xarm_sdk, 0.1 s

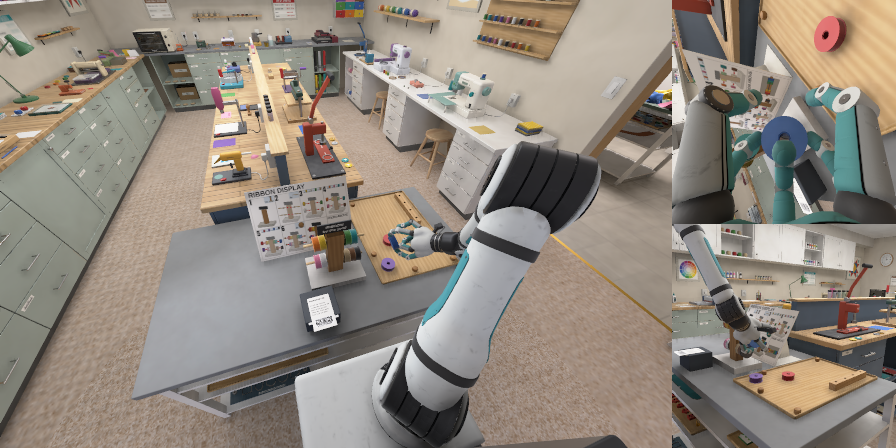R 508 -214 175, 70 44 -56, -71 51 -48, 57, tips 0 -53 147, 50 -17 147, 21 29 148, 13 -17 94, -33 -10 148. Base. Camera 19 162 844, 67 -20 -71, -28 -96 0
arm.set_servo_cartesian([508.3, -213.5, 175.4, -139.4, 42.0, -95.7])
arm.set_gripper_position(308)
arm.move_thumb(0.0, -53.0, 146.9)
arm.move_index(50.3, -16.6, 146.6)
arm.move_middle(20.9, 29.1, 147.9)
arm.move_ring(12.5, -17.0, 93.6)
arm.move_little(-33.0, -10.2, 147.6)
base.move(0.0, 0.0, 0.0)

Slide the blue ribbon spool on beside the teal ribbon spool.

arm.set_servo_cartesian([508.4, -192.9, 193.3, -144.1, 51.1, -99.1])
arm.set_gripper_position(227)
arm.move_thumb(0.0, -53.4, 147.1)
arm.move_index(50.6, -16.6, 146.6)
arm.move_middle(14.8, 24.2, 145.8)
arm.move_ring(12.6, -17.0, 93.3)
arm.move_little(-26.5, -6.2, 145.5)
base.move(0.0, 0.1, 0.0)
